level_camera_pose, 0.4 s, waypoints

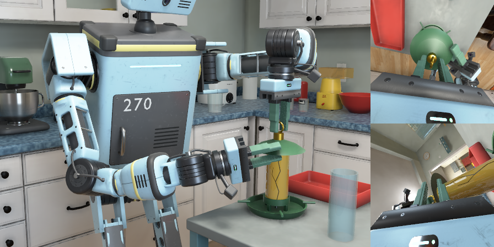R 220 255 1076, 98 -21 4, 17 88 45, 24. L 237 202 1129, -1 100 1, -74 0 -68, 30. Base. Camera 422, 0 17 99, 100 0 0
R555564519598479504517588545024 L559550532499600501426500432030 B500500500

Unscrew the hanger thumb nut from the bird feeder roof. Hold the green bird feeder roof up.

R555564519598479504517588545000 L559550532499600501426500432000
